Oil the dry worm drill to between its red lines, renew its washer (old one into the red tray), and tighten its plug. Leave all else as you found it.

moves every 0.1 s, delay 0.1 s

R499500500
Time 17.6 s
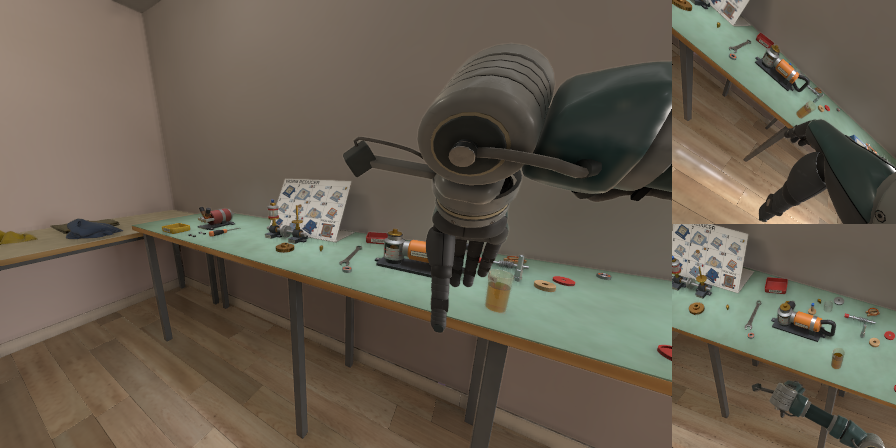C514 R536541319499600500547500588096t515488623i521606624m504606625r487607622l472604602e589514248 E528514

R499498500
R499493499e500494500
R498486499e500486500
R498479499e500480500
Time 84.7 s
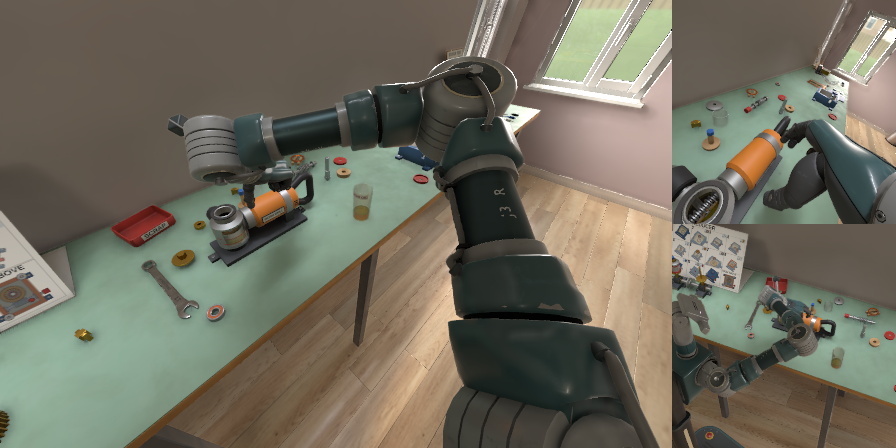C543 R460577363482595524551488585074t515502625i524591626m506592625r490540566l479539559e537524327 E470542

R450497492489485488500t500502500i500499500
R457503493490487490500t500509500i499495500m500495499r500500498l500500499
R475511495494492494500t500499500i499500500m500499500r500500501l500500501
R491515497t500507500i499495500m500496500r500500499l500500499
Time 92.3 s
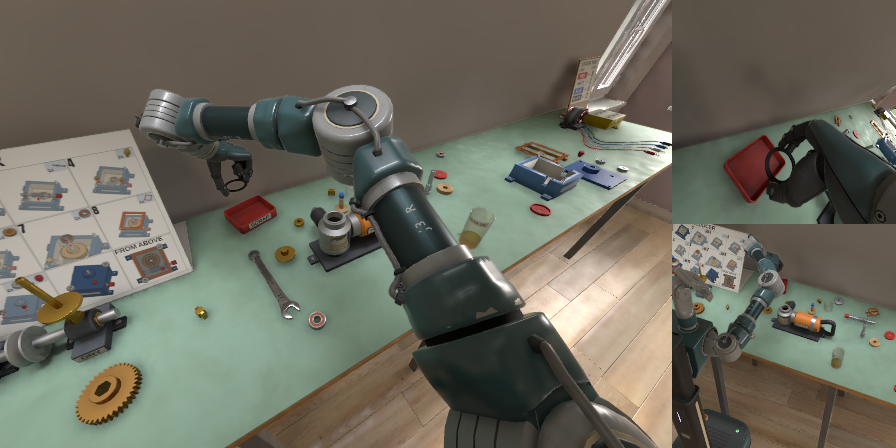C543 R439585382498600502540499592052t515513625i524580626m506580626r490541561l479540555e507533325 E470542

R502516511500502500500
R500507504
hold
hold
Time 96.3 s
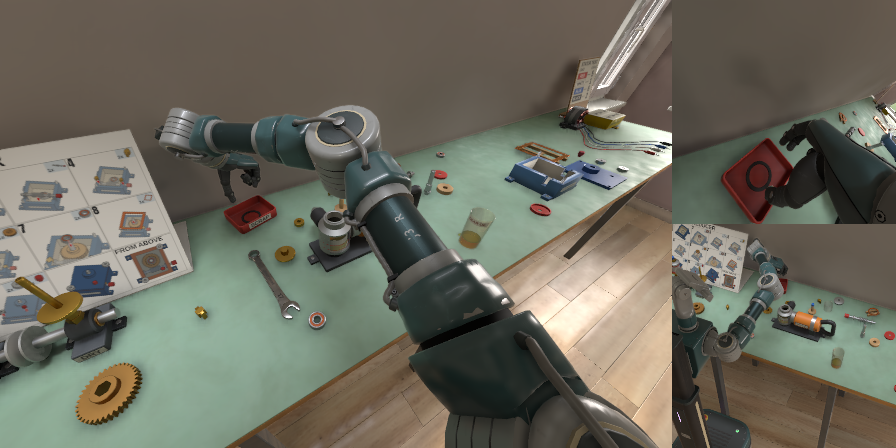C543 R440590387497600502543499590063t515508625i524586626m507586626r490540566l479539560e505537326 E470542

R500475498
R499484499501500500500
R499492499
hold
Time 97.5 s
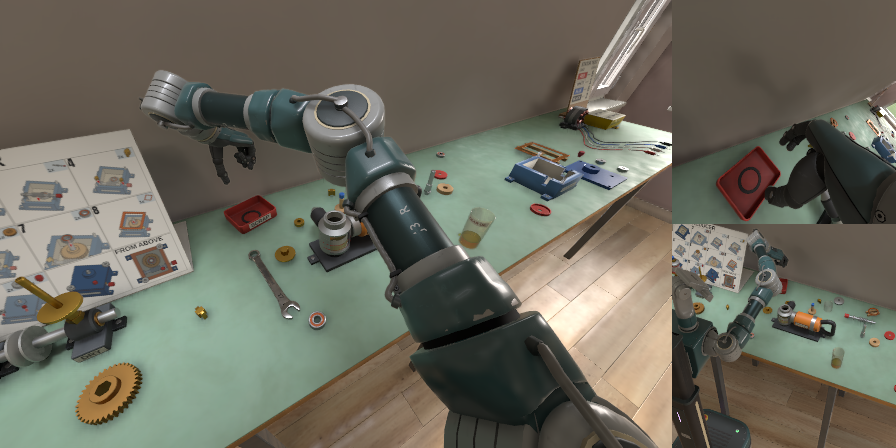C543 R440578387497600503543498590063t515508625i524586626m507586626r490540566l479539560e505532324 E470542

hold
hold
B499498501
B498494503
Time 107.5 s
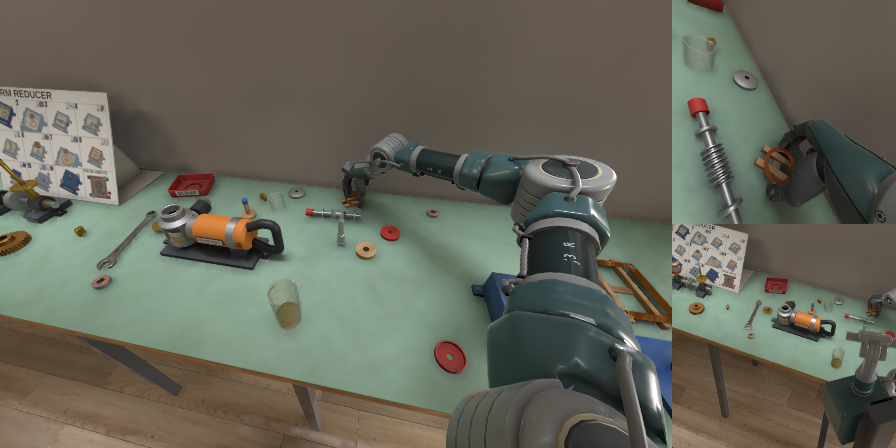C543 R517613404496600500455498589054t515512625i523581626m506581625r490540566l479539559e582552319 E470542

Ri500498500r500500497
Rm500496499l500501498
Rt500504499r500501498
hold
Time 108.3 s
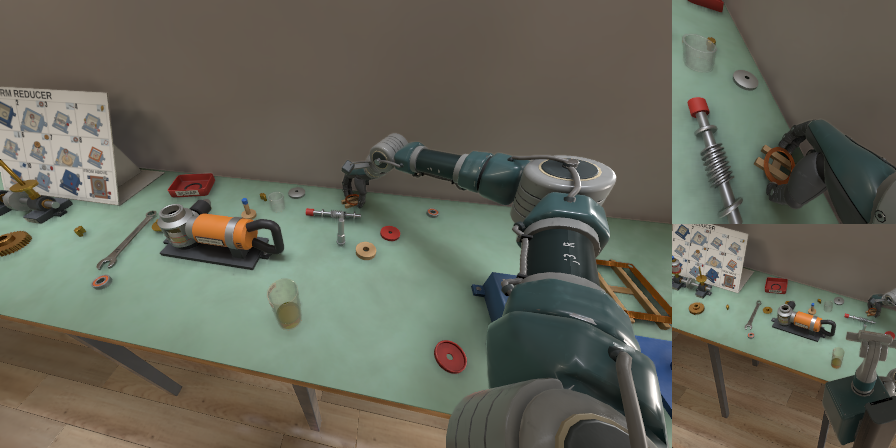C543 R517613404496600500455499589052t516513624i523581626m506580625r490541561l479540555e582552319 E470542

R500471498
R499461499
R499458499
R499465499
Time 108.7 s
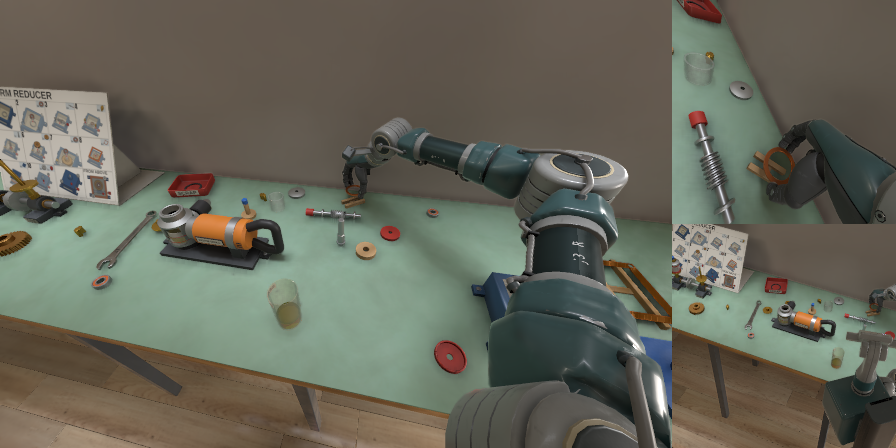C543 R517602404496600500455498589052t516513624i523581626m506580625r490541561l479540555e582549319 E470542

R500477498
R500489499
R500496499
hold
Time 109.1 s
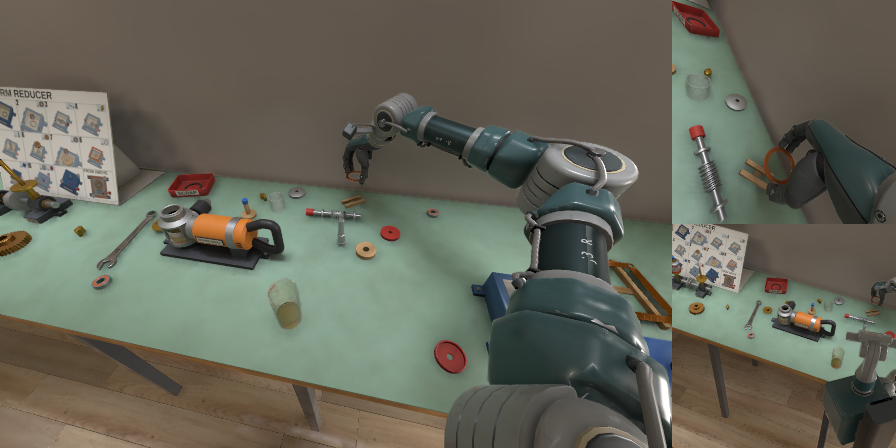C543 R517591404496600500455498589052t516513624i523581626m506580625r490541561l479540555e582547319 E470542

hold
hold
B500501500
B503505500
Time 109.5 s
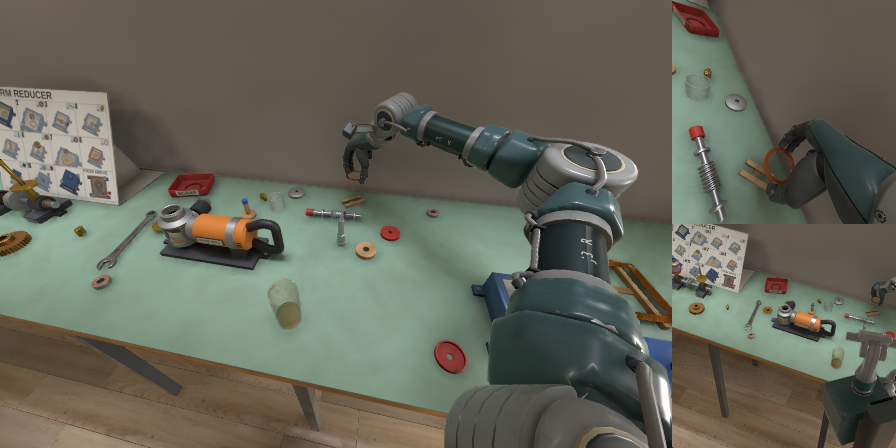C543 R517592404496600500455498589052t516513624i523581626m506580625r490541561l479540555e582547318 E470542

B509514500
B516524499
B521534499
B526543499
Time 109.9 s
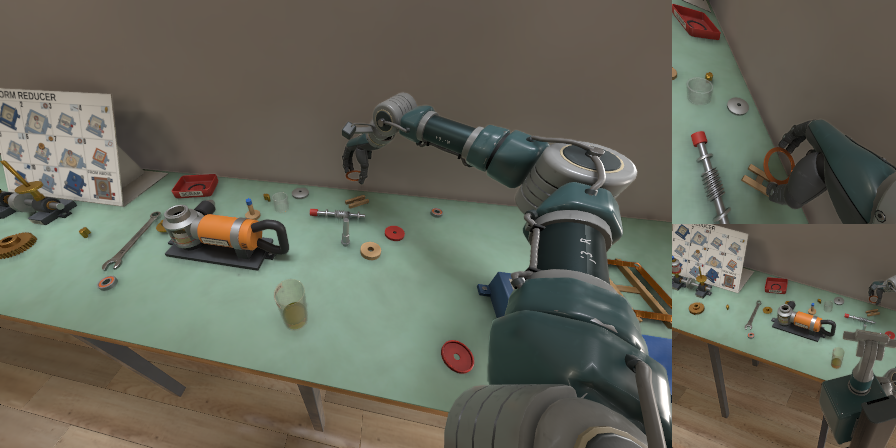C543 R516592404496600500455498589052t516513624i523581626m506580625r490541561l479540555e580547319 E470542

B530549499
B533554498
B535556498
B536557498
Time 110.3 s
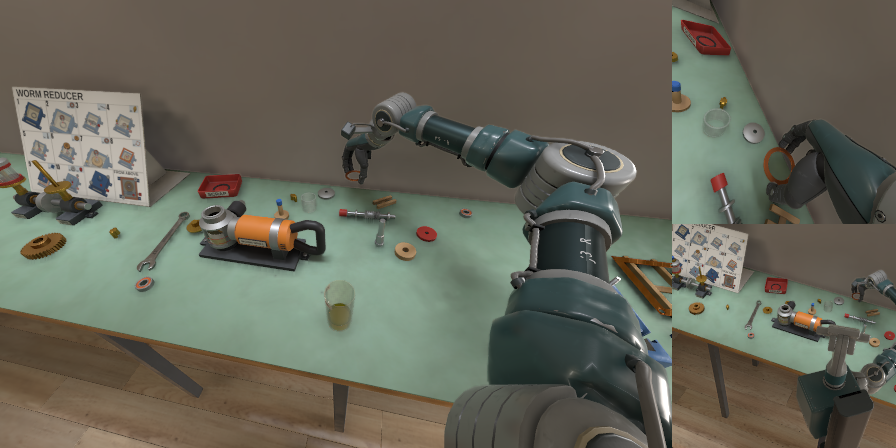C543 R517592404496600500455499589052t516513624i523581626m506580625r490541561l479540555e581547319 E470542

B535556499
B533554499
B530549499
B527543498
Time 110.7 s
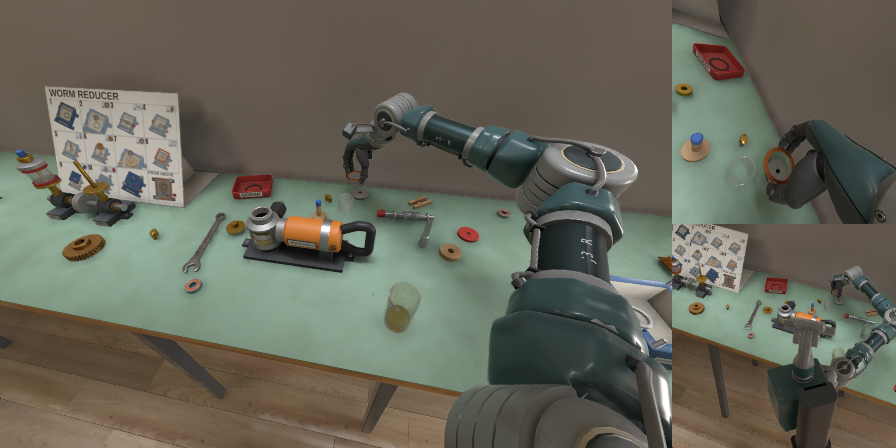C543 R517592404496600500455499589052t516513624i523581626m506580625r490541561l479540555e582547318 E470542

B522535499
B516526499
B510516500
hold
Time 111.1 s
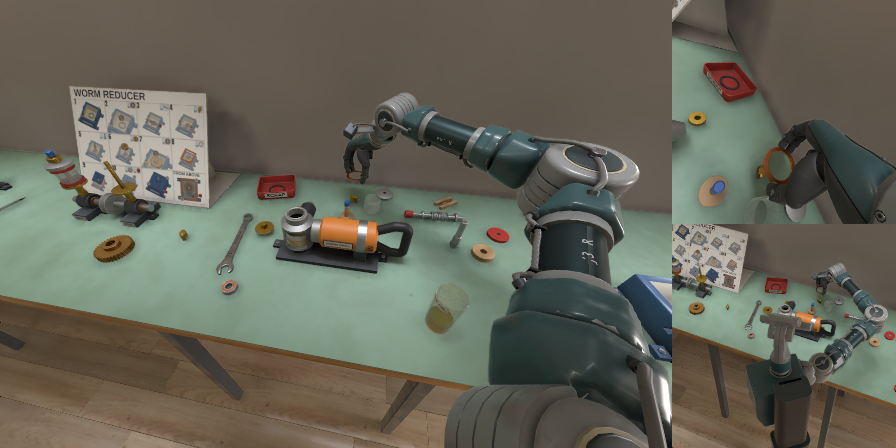C543 R518592404496600500455499589052t516513624i523581626m506580625r490541561l479540555e583547318 E470542

hold
hold
R494493492500501500500 B501501500
R487486484500503500500
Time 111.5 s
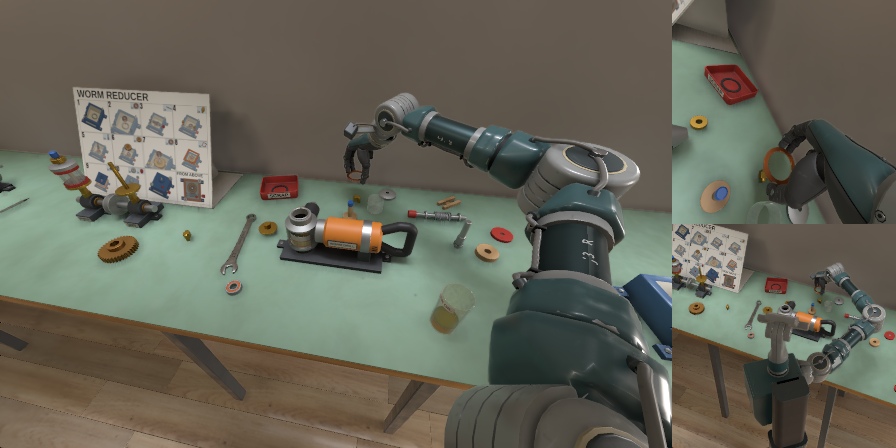C543 R518592404496600500455498589052t516513624i523581626m506580625r490541561l479540555e582547318 E470542

R480477474500504499500
R476472466500506499500
R474473460500507500500
R472479457500508500500
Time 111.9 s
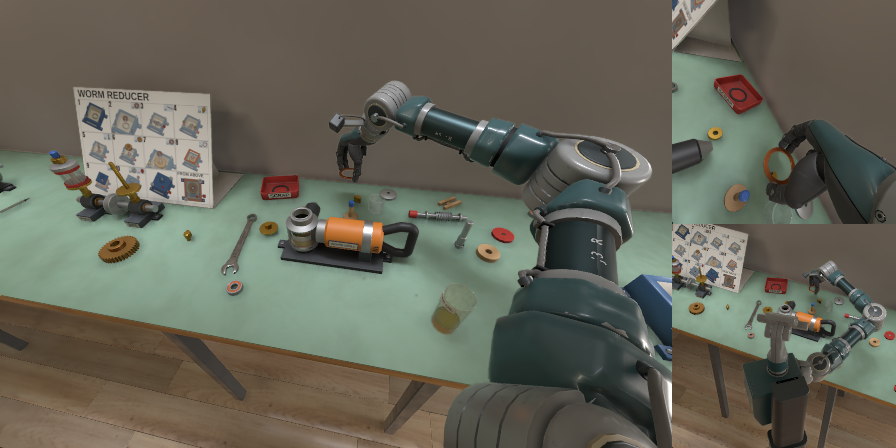C543 R511583395496600500460499592052t516513624i523581626m506580625r490541561l479540555e583544317 E470542

R469487455500508500500
R467492454500508500500e492489503
R467495453499508500500e488487505
R468496453499508500500e483487507
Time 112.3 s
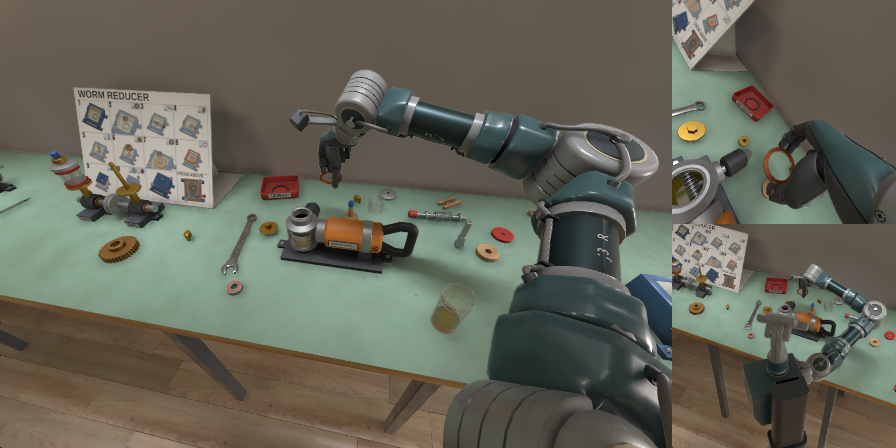C543 R498577377496600501471498596052t516513624i523581626m506580625r490541561l479540555e581540318 E470542

R470501457500508500500e481488508
R475508463500507500500e482492508
R485515477
R495519490
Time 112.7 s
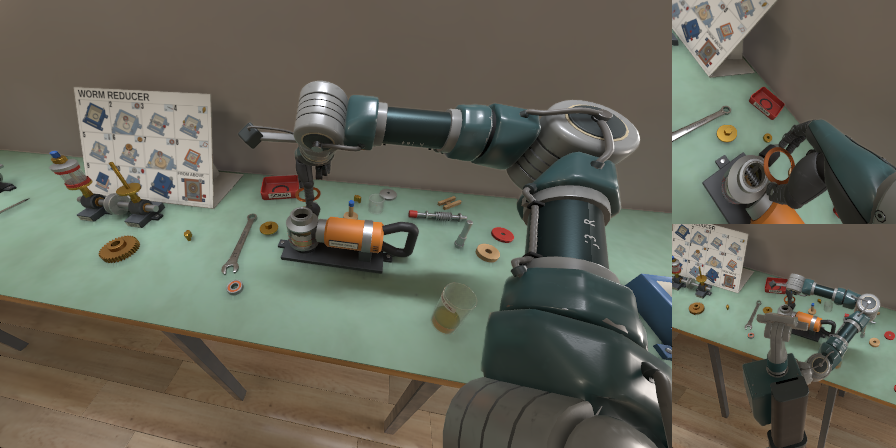C543 R485578360496600502482498598052t516513624i523581626m506580625r490541561l479540555e574535321 E470542

R500513498499500500500
R500504499
hold
hold
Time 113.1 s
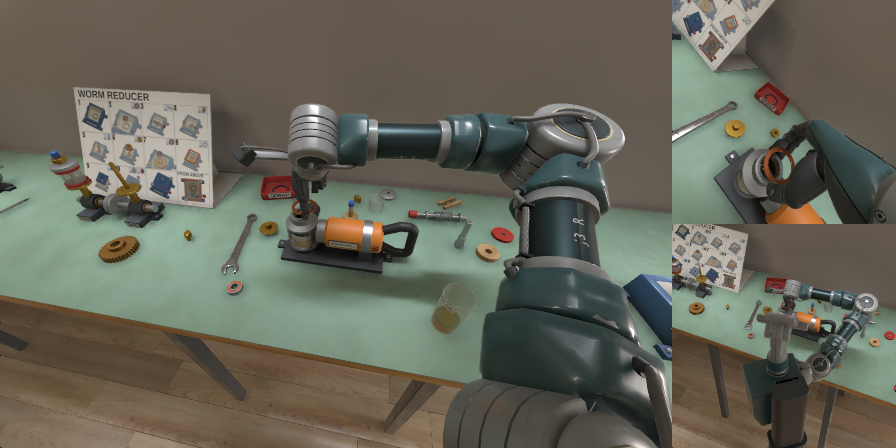C543 R484583358496600501483499599052t516513624i523581626m506580625r490541561l479540555e573536322 E470542

hold
R500500499
hold
hold
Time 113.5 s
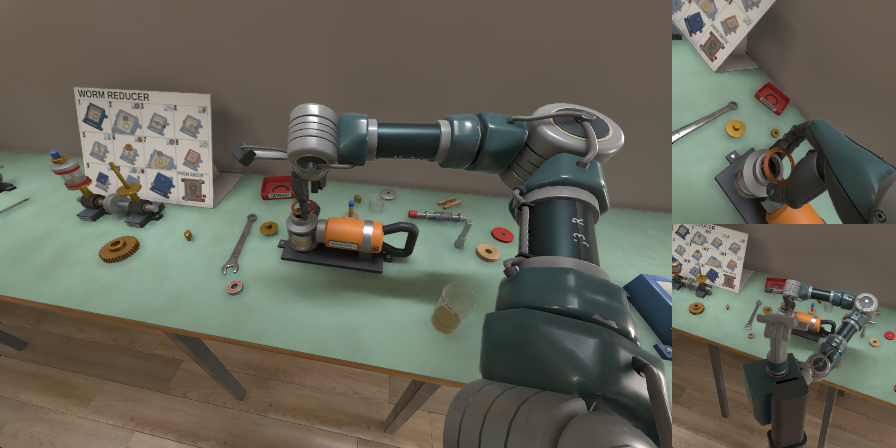C543 R484583358496600501483499599052t516513624i523581626m506580625r490541561l479540555e573536322 E470542

hold
R497500497
R496502495
R495505494
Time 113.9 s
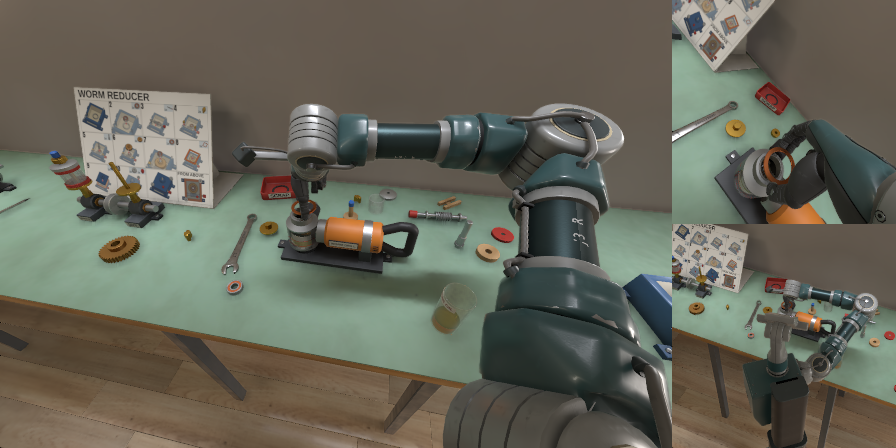C543 R484583358496600501483499599052t516513624i523581626m506580625r490541561l479540555e572536322 E470542

R495507495
R496507496
R498506497
R501504498
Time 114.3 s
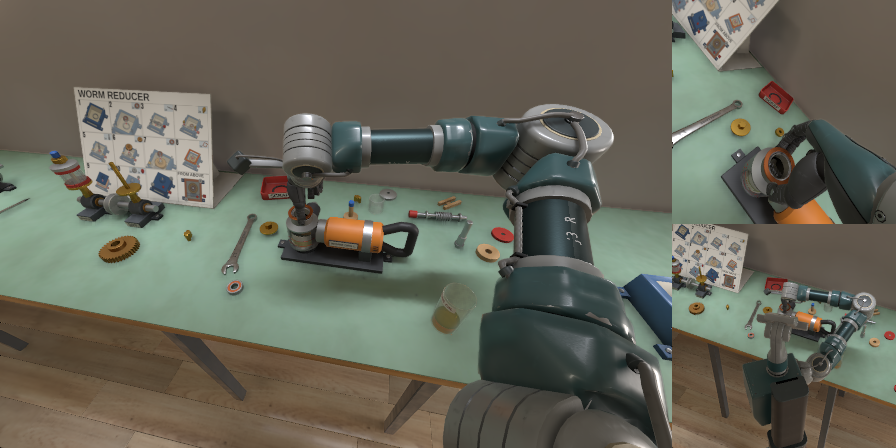C543 R482586356496600501483499599052t516513624i523581626m506580625r490541561l479540555e571537323 E470542

R502502499
R502501501
R500499502t499504500i500498499
R498499501m500498500
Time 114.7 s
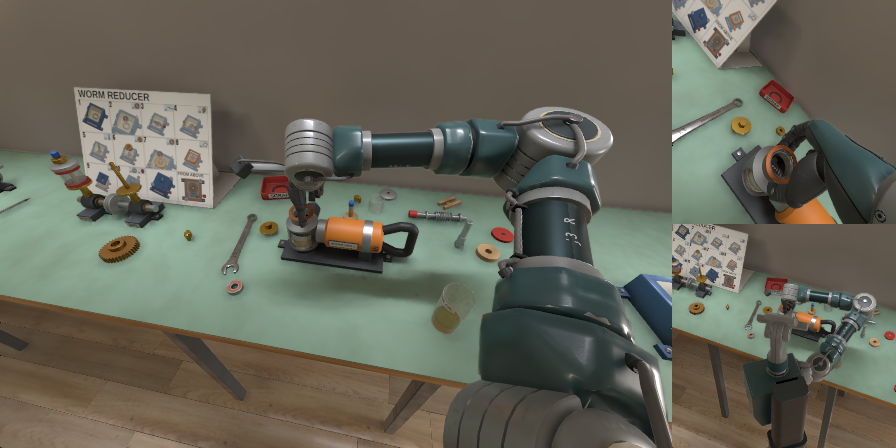C543 R482587356496600501483499599050t516514624i523580626m506578625r490541561l479540555e571538323 E470542

R497499499t500504500i500499500
hold
Rt501503500m500500501
Rt500501500m500499500
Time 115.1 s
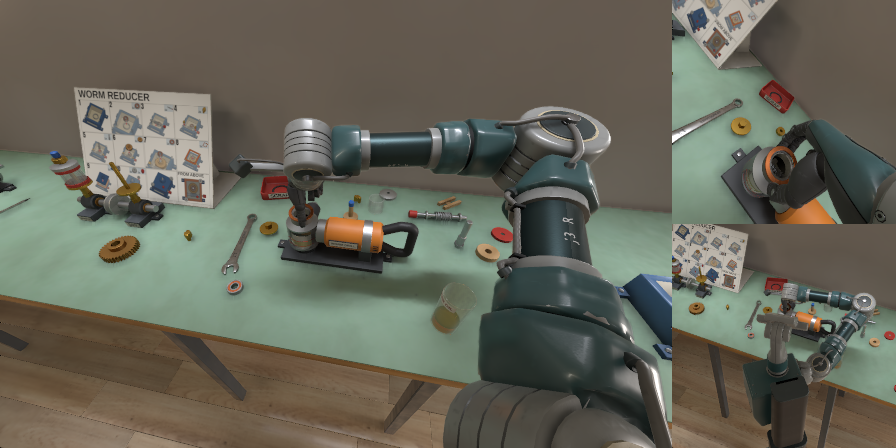C543 R482587357496600500483499599050t515513624i523579625m506577625r490541561l479540555e571537324 E470542

R500499498t500499500m500501500
Rt500499500i500501499
Rt500498500i500503500m500503500
Rt500497500i500504500m500503500
